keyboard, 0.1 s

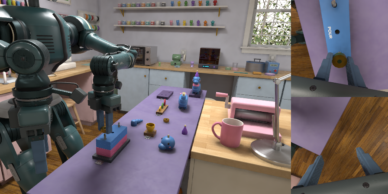R -212 253 382, 0 100 -1, 39 -1 -92, 70. L -127 302 629, 1 100 0, 79 -1 -62, 29. Base. Camera 1212, 1 29 96, 100 -3 0

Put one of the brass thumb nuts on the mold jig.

L> a1 f2 x8
